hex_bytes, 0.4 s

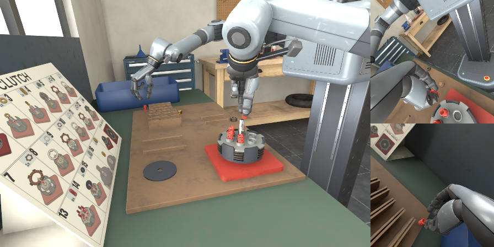R -196 230 901, 0 100 0, -94 0 -35, 17, tips 17 30 124, 25 63 125, 6 63 125, -13 40 67. L 148 182 519, -1 100 0, -21 0 -98, 3, tips 17 -37 123, 24 -57 125, 6 -56 124, -13 -42 56. Base. Camera 310, -2 38 92, 100 6 0

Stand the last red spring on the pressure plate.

800800800800800800D3F8008008008008008008008008008008008008B0A378B67FB819944FFF800800800800800800800800800800800800800800800
